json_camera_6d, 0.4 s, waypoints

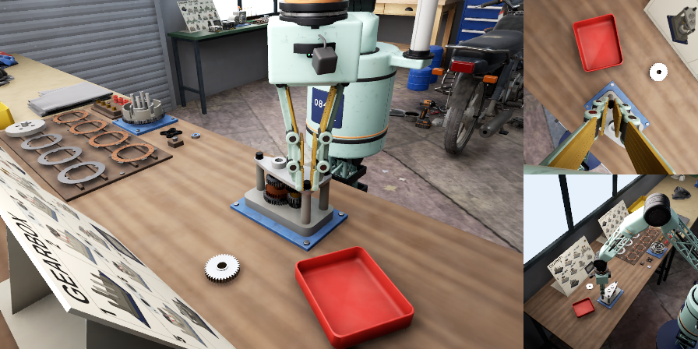R 76 0 587, 3 86 50, -100 0 6, 12. Base. Camera 1245, -3 -86 -50
{"arm": {"position": [0.076, 0.000, 0.587], "rotation": [-0.052, 0.506, -0.861, -0.998, 0.002, 0.061], "gripper": 0.012}, "base": [0.000, 0.000, 0.000]}

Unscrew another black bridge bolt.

{"arm": {"position": [0.075, 0.000, 0.588], "rotation": [0.586, 0.391, -0.710, -0.810, 0.318, -0.493], "gripper": 0.000}, "base": [0.000, -0.001, 0.000]}
